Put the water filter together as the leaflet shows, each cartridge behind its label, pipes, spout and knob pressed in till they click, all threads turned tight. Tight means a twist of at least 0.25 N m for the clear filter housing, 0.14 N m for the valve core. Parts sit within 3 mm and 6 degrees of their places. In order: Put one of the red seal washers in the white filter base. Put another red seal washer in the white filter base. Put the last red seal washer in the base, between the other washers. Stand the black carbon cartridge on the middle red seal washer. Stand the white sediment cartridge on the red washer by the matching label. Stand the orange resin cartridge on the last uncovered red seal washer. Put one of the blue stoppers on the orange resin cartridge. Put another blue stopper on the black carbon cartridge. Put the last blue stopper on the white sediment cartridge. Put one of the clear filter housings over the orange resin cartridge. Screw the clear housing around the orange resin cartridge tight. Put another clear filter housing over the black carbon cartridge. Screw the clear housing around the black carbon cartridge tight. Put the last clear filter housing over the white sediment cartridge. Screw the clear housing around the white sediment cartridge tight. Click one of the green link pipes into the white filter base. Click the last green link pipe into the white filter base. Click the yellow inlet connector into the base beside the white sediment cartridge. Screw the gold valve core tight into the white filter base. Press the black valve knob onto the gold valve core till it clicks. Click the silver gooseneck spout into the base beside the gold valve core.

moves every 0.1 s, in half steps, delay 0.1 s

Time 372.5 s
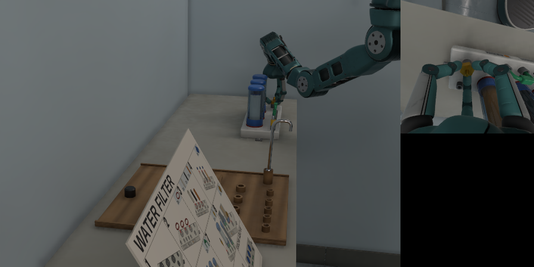C517 R573616733500600499442500419022t500480651i517510651m483510651e592582665

R500498500501584498500i493496497m506496497
R500498500500552500500t500501499i498499499m502499499
R500498500500518500500t500499500i501500500m499500500
R500498500500472500500t500499500i501501500m499501500
R500498500500434500500t500498500i502501500m499501500
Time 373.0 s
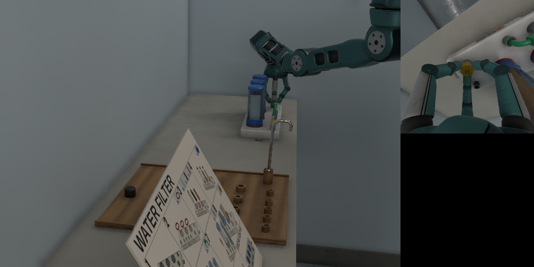C517 R573616733501600500406500466024t500479651i517510652m482510651e588567670

R498500499500408500500t500497500i502501500m498501500
R500502500500396500500t500500501i499499501m500500501
R503502500500400500500t500502501i497498501m502499501
R503500500500416500500t500498501i501500500
R500500500500448500500t500500499i497498498m502499499
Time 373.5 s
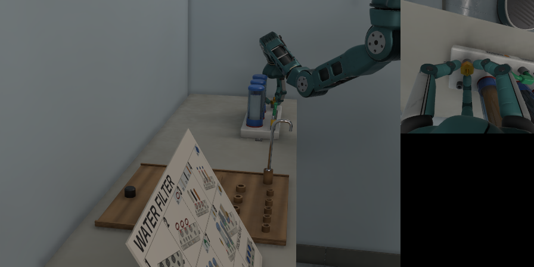C517 R573616733501600500458500409028t500477652i519511653m481511652e594585664

R500500500500484500500t500504498i493496496m506497496
R500500500500528500500t500509497i488493495m510494495
R500500500500566500500t500508497i488493494m510494494
R500500500500592500500t500503499i493496497m506496497
R500500500502604501500t500503499m507496497
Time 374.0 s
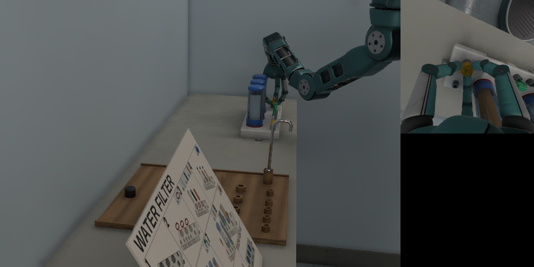C517 R573616733501600500458500409022t500480651i517510651m483510651e594585664

R500498500501600498500t500504498i491495496m508495496
R500498500501584498500t500506498m509495496
R500498500500550500500i490494495m510494495
R500498500500518500500t500503499i493497497m506496497
hold
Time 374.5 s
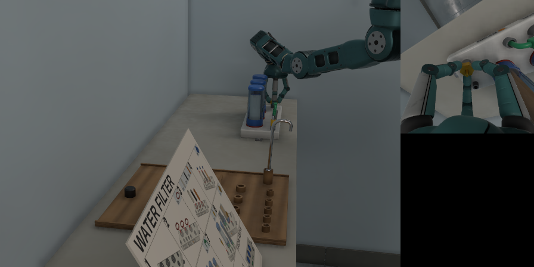C517 R573616733501600500407500464022t500480651i516510651m483510651e588568670

hold
R500498500500502500500t500502499i495497498m505497498
R500498500500498500500t500501499i498499499m502499499
R500500500500470500500t500499500i501500500m499500500
R500500500499434502500t500499500m499501500
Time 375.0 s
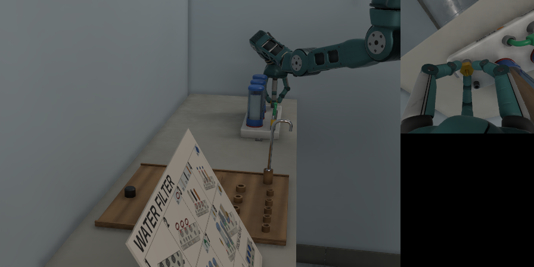C517 R573616733501600500406501465024t500479651i517510652m483510652e588567670

R501500498499408502500t500498500i501501500m498501500
R501500498500396500500t500497501m501500501
R501500498500402500500t500500501i498499499m502499499
R502500501500416500500t500505499i492496497m507496497
R502500501502448501500t500510497i488493495m511494495
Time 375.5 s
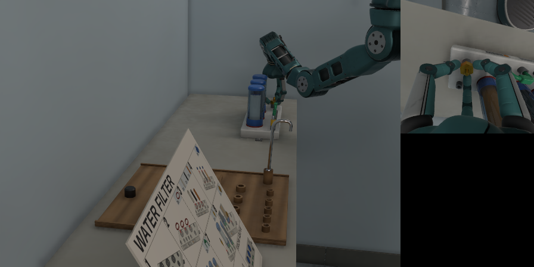C517 R573616733501600499458500409028t500476652i519511652m482511652e594585664

R502500501502484501500t500508496i488493494m511494495
R500500500500528500500
R500500500500566500500t500505498i490495496m509495496
R500500500500592500500t500504499i492495497m507496497
R500500500500604500500t500503499i493496497m506497497
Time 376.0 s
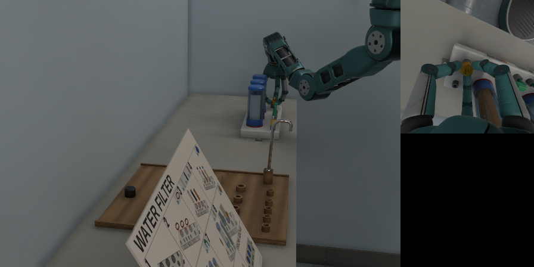C517 R573616733500600500458500409023t500479651i517510651m484509651e594585664

R500500500501600498500t500504498i492495496m507496496
R502500501501584498500t500506498i490495496m509495496
R502498501500550500500t500507497i489494494m510494495
R503498500500518500500t500503499i493496497m506497498
Rt500504498i491496496m508496496
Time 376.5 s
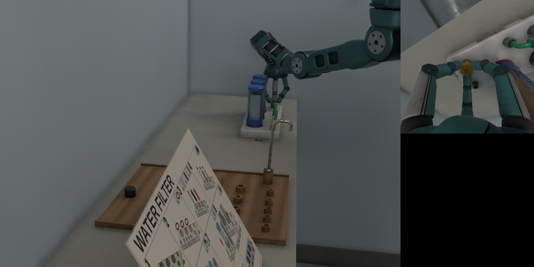C517 R573616733500600500407500464023t500479651i517510652m483510651e588568670

Rt500505498i490495496m509495496
Rt500504498i492496496m508496496
Rt500501500i497499499m503499499
Rt500499500i501500500m499500500
Rt500499500i501501500m499501500
Rt500498500i502501500m498501500
Rt500497500i502501500m498501500
Ri502501500m498501500
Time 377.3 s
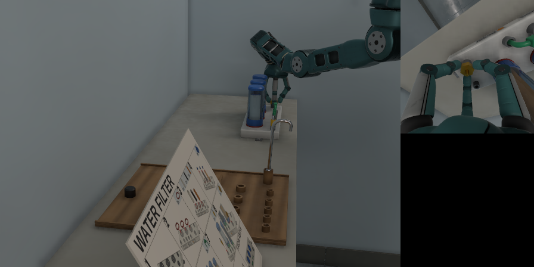C517 R574616733500600500406500465028t500477652i519511652m481511652e589568670

Rt500499500i502501500
Ri502501500m499501500
Rt500499500i503502500m498501500
R497500500500496500500
R497500500500476500500t500498501m498501501
R500500500500456500500
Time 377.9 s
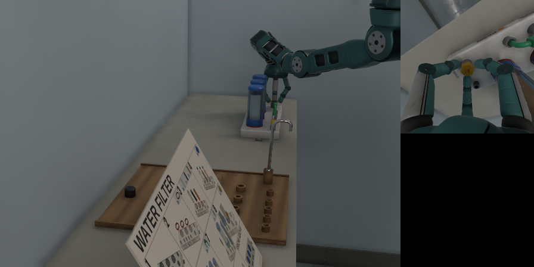C517 R573616733500600500407500462035t500474652i523513652m478513652e589568670

R501500498500444500500
R500500500500446500500
R500500500500466500500
hold
hold
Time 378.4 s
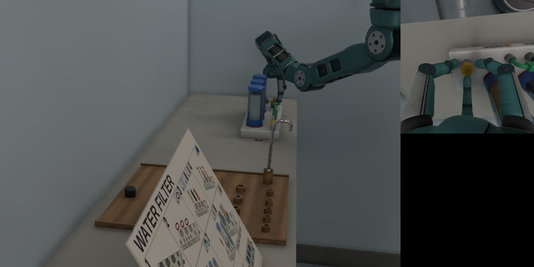C517 R573616733500600500429500430037t500473653i523513652m477514653e591579666

Rt500503500i498499501m503498500
Rt500505500i497498501m505497500
Rt500505500i496498500m505497500
Rt500505500i495497500m505497500
Rt500505500i495497500m505497500
Rt500505500i495497500m505497500
